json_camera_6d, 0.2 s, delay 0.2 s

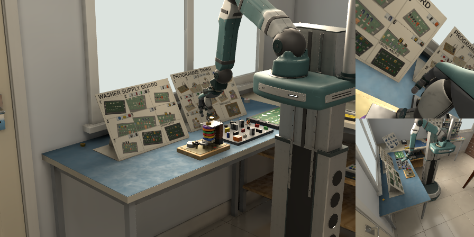R 124 -14 2359, 1 96 29, -50 -25 83, 26, tips 21 17 124, 15 72 125, 7 43 74. Base. Camera 1625, -1 -95 -31
{"arm": {"position": [0.124, -0.014, 2.359], "rotation": [-0.867, 0.152, -0.474, -0.498, -0.251, 0.830], "gripper": 0.026, "thumb": [0.021, 0.017, 0.124], "index": [0.015, 0.072, 0.125], "middle": [0.007, 0.043, 0.074]}, "base": [0.000, 0.000, 0.000]}

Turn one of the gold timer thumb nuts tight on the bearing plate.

{"arm": {"position": [0.149, -0.017, 2.368], "rotation": [-0.884, 0.149, -0.443, -0.467, -0.266, 0.843], "gripper": 0.021, "thumb": [-0.005, 0.022, 0.121], "index": [0.015, 0.073, 0.125], "middle": [0.007, 0.043, 0.074]}, "base": [0.000, 0.000, -0.002]}
